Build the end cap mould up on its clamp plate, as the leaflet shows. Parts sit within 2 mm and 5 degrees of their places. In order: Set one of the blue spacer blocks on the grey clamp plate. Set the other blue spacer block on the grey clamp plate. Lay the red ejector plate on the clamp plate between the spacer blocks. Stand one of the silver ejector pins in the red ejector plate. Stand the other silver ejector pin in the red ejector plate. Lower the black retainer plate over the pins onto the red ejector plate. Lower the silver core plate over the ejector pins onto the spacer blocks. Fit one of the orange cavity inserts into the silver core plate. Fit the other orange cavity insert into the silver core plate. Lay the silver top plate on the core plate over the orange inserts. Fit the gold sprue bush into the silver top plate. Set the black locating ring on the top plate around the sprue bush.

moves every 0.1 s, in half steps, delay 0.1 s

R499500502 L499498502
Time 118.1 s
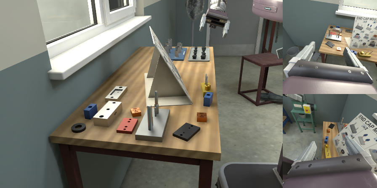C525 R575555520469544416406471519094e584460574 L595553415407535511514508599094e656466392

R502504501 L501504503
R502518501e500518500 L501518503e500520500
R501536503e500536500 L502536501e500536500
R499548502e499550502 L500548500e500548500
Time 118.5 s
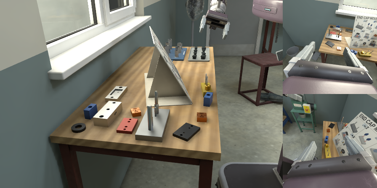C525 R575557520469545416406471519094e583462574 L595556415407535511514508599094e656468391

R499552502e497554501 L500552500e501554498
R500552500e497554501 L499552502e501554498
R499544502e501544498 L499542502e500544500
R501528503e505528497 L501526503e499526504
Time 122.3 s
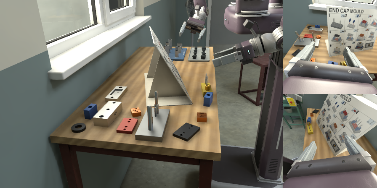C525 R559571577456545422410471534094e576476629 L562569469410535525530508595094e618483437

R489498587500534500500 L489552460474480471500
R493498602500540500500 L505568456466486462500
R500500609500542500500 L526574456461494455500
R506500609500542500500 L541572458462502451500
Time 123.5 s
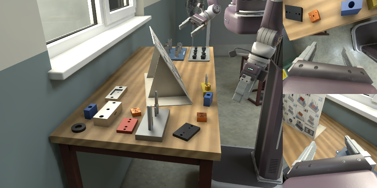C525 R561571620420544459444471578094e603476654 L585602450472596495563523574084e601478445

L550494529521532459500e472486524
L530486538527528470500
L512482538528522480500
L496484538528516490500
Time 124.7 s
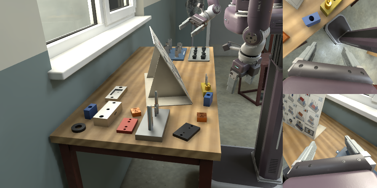C525 R561571620420544459444471578094e604476654 L587596468499593537587482546084e584474436

L384476539514484535500
L380482527507474534500
L380494512495462530500
L396508501486454520500
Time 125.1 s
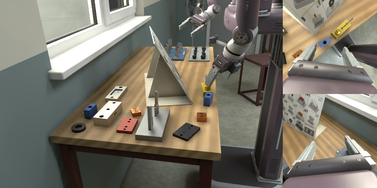C525 R561571620420544459444471578094e604476654 L565592476477586545585495553084e575474440

L440526492480450501500
L487536492478450484500
L523538498480456474500
L542532503487464471500
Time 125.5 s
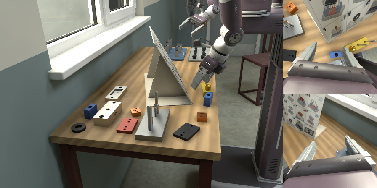C525 R561571620420544459444471578094e604476654 L552596476463590525563504578084e562478447

L547524508490472472500
L541516509493480479500
L526508504496490487500
L510502502499496496500
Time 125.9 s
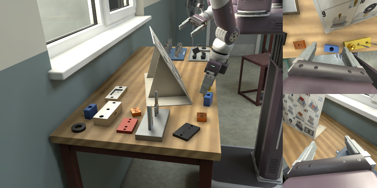C525 R561571620420544459444471578094e604476654 L559601477476596513547500588084e555482451

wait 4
R502498500
hold
hold
R502498500 L506514503
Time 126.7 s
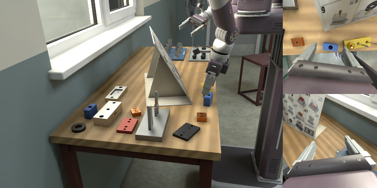C525 R561571620420544459444471578094e604476654 L561602477478597511544500590084e554482452

L507528505
L505534505
L504530503500502500500
L502526500
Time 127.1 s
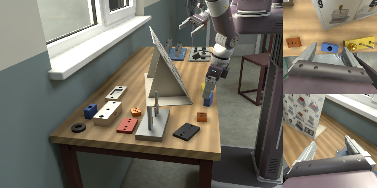C525 R561571620420544459444471578094e604476654 L561608478478597511545500589084e553488451

L502522500
L502514500
hold
hold
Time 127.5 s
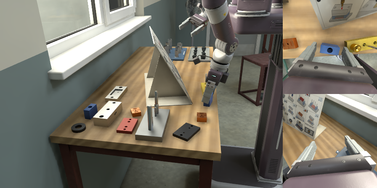C525 R561571620420544459444471578094e604476654 L561612478479597511545500589084e552494450

L502498500500500500460
L502498500500500500460
L502498500500500500460e505494509
L502498500500500500490
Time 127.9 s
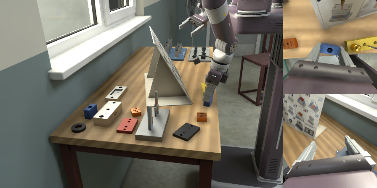C525 R561571620420544459444471578094e604476654 L562612478479597511545500589058e552494450

L502496500500500500490
L502488500500500500490
L500476500
L500466500
L502460500
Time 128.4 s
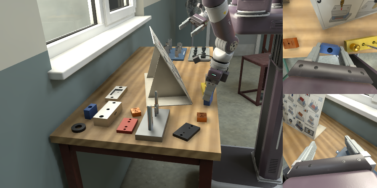C525 R561571620420544459444471578094e604476654 L561610478479597511545500589058e553492450

L502460500
L502466500
L502480500
hold
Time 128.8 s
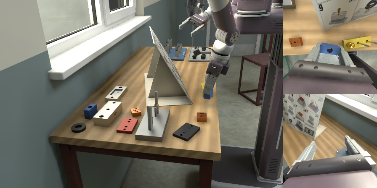C525 R561571620420544459444471578094e604476654 L561603478479597511545500589058e554483452

hold
L490492472488500498500
L479488444479502494500
L470482428474512487500
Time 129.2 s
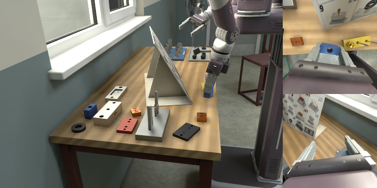C525 R561571620420544459444471578094e604476654 L561602476479597509545502589058e554482452

L468476428475524482500
L470474446485536479500
L481478470497544479500
L490482484505544481500
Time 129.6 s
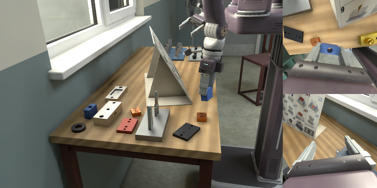C525 R561571620420544459444471578094e604476654 L555598463491600496559508580058e553472459

L495484491509538485500
L497486493510534488500
L499488494510532489500
L497490493510532489500
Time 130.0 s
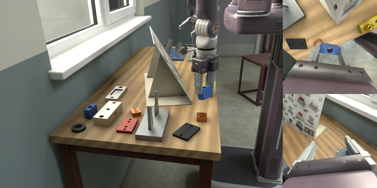C525 R561571620420544459444471578094e604476654 L553596460503600503580496560058e554469460

L495488493512534490500
L490484488516540489500
L483480481520548489500
L470476473522552491500
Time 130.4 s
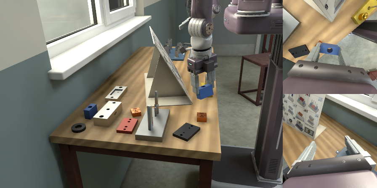C525 R561571620420544459444471578094e604476654 L552594459513599510592484537058e554468460

L455472466521552495500
L433470462518548503500
L415468465517542509500
L403468472514532514500
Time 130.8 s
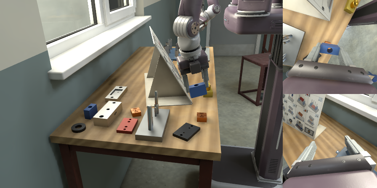C525 R561571620420544459444471578094e604476654 L542589452521596519598479499058e553471459

L404470480509522520500
L413474487505514521500
L424474493503510519500
L438478498504506515500
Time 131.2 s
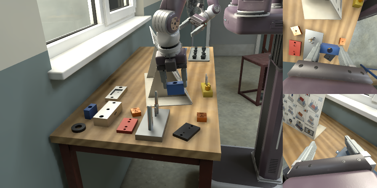C525 R561571620420544459444471578094e604476654 L525584447515596522597489481058e550474460

L451482500502502512500
L473488502501500508500
L492492501
hold
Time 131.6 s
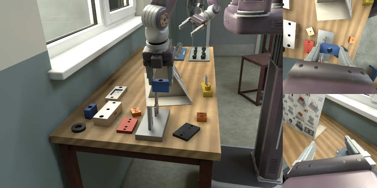C525 R561571620420544459444471578094e604476654 L512581446507597524597499476058e548476461

hold
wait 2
L504494501
L506492503
hold
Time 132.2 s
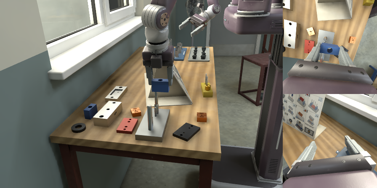C525 R561571620420544459444471578094e604476654 L512581446506597524597500477058e548476461

hold
L502496500
hold
L496498510
L487500526
L482500535500502500500
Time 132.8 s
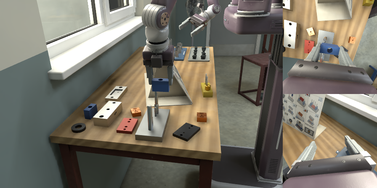C525 R561571620420544459444471578094e604476654 L512580447506597524597500477058e548475462

L485498532
L490498521
hold
hold
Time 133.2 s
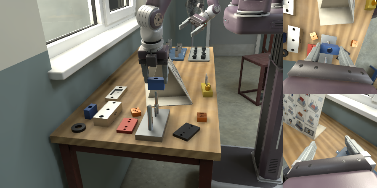C525 R561571620420544459444471578094e604476654 L508581453507597524597499476058e546476465

hold
L502494500
hold
L500494500
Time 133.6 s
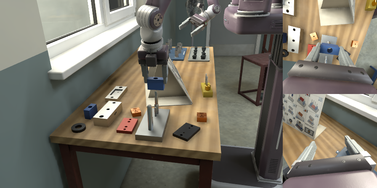C525 R561571620420544459444471578094e604476654 L508581453506597524597500476058e546476465

hold
hold
hold
L504502503502498500500
L504508503502498498500
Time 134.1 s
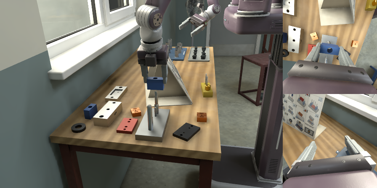C525 R561571620420544459444471578094e604476654 L508581453506597524597500476058e546476465

L504512503
L504510501
L502508500
L502506500
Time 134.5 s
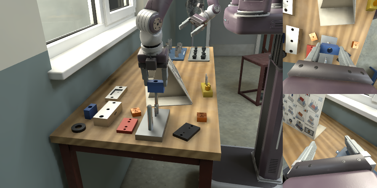C525 R561571620420544459444471578094e604476654 L508584453507597525597499477058e545478465

hold
L504498503
hold
L502496500
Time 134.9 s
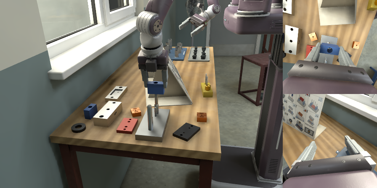C525 R561571620420544459444471578094e604476654 L508586453507597525597499477058e544479464

hold
hold
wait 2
L504496503
hold
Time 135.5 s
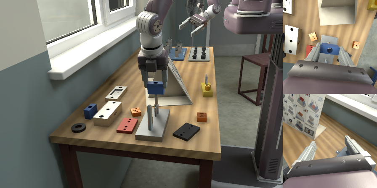C525 R561571620420544459444471578094e604476654 L508586453507597525597499477058e544479464

L504496501
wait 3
L502508500
L502524502
L504538503
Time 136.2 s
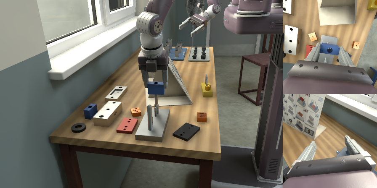C525 R561571620420544459444471578094e604476654 L508586453507597525597499477058e544480464

L502540500
L502534500
L504524501
L504514501
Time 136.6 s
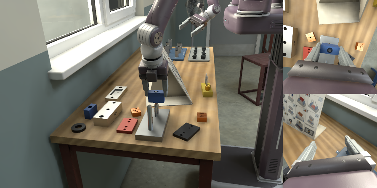C525 R561571620420544459444471578094e604476654 L508595454507597525597499477058e542487463

L502512500
L502518500
L504526501
L504528501
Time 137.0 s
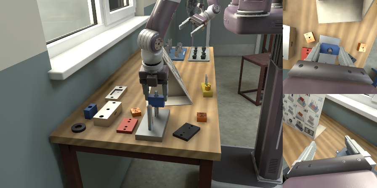C525 R561571620420544459444471578094e604476654 L508599453507597525597499477058e542490463

L504530501
L504524501
L504514503
L504504501
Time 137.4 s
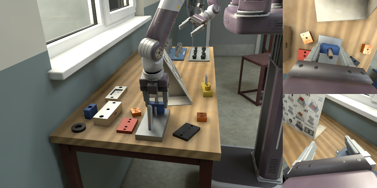C525 R561571620420544459444471578094e604476654 L508606453507597525597499477058e541496462

hold
hold
hold
L504502503500500500514
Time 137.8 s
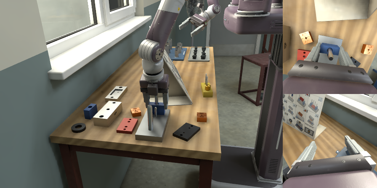C525 R561571620420544459444471578094e604476654 L508607453507597525597499477058e541496462

hold
R502498500
hold
L500494500
L502476500
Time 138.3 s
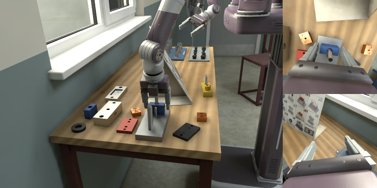C525 R561571620420544459444471578094e604476654 L508607454507597525597499477072e541497462

L502454500
L502440498
L502436500
L502434500
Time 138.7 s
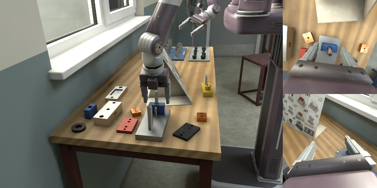C525 R561571620420544459444471578094e604476654 L508600454507597525597499477072e542490462

L500436502500500500512
L487438508498492500500
L472444522496482499500
L447464538492470501500
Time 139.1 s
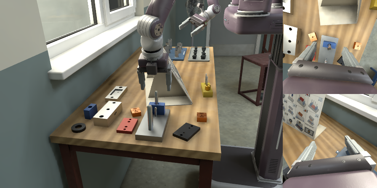C525 R561570620420544459444471578094e604476654 L507587454506597524598499479084e544480465

L424486554492460501500
L412504564494452501500
L409514570496446501500
L414520577504442503500
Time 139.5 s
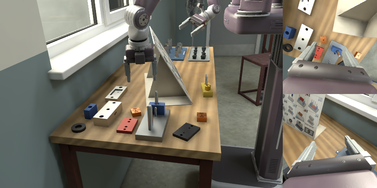C525 R561571620420544459444471578094e604476654 L495582462501598520600499501084e539479473

L417522583511440506500
L425524587518442511500
L428526589524444514500
L430528590527446521500
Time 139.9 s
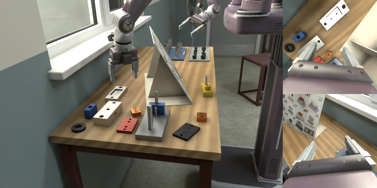C525 R561571620420544459444471578094e604476654 L475588480489597523589499545084e533488482

L429526587528448525500
L436520580526456525500
L445512572520464524500
L456504559515472519500
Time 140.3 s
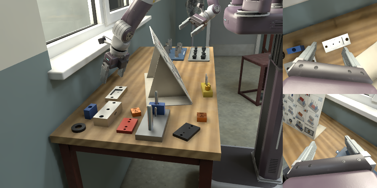C525 R561571620420544459444471578094e604476654 L462593497469590531570499572084e530494489

L468502545510480514500
L484500526505490509500
hold
L500498498
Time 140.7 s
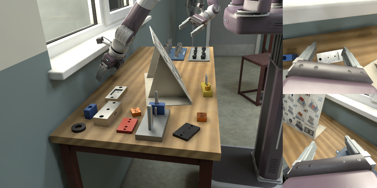C525 R561571620420544459444471578094e604476654 L453594509453582532556499583084e529496495

hold
hold
hold
hold
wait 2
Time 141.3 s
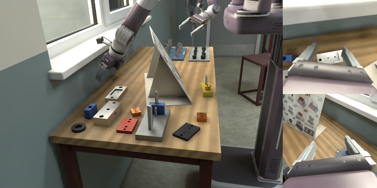C525 R561571620420544459444471578094e604476654 L453594508452582532556500583084e529497495

hold
B499503500
B497513500
B495527499
B492541499
L500502486 B490551499
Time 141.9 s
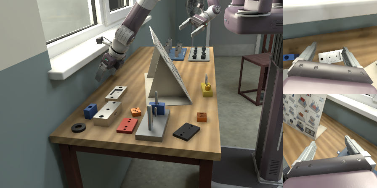C525 R561571618420544459444472578094e604476648 L453594506452582532556500583084e529497490

B488558499
B488561498
B488562498
B489556498
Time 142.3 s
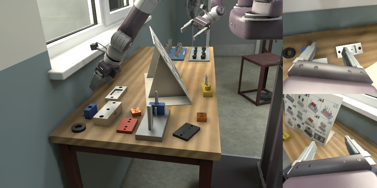C525 R560570595420544459444471578094e603476625 L452594483452582532556500583084e527497466

B490549499
B492539499
B495525500
B498511500
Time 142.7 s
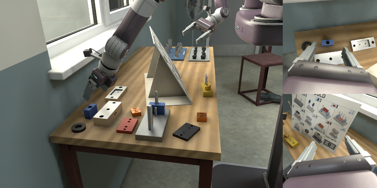C525 R559570570420544460445471578094e602476604 L450594459453582533556499583084e526497446

hold
hold
hold
hold
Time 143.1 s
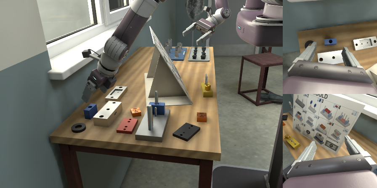C525 R559571569420544460445471578094e602476601 L450594458453582533557500582084e526497443

hold
hold
hold
hold
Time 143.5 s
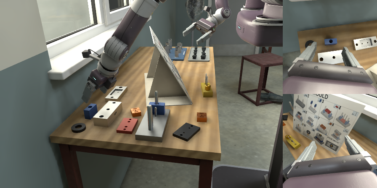C525 R559570568420544460445471578094e602476601 L450594457453582533556500583084e526497443

L487504508502490502500
L469512515503480507500
L466520523505474509500
L472522526505472509500
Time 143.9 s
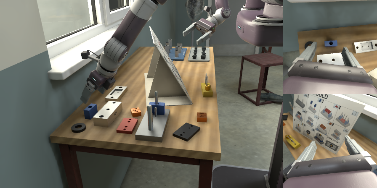C525 R559571568420544460445471578094e602476601 L447595459449581530551500586084e525499445

L478522525503474509500
L482520522501480506500
L490510513
L497502504
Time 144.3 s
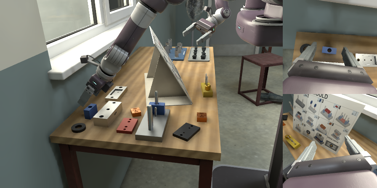C525 R559571568420544460445471578094e602476601 L441600464441577522535500594084e524506451

hold
hold
L502514500502498500500
L502530500
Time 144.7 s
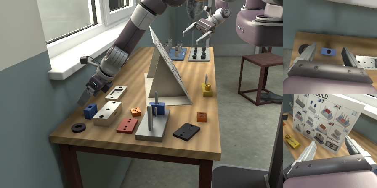C525 R559571568420544460445471578094e602476601 L441601464440577521534500594084e524507452

L504538501502500500500
L502530500
L502528498
L502522498
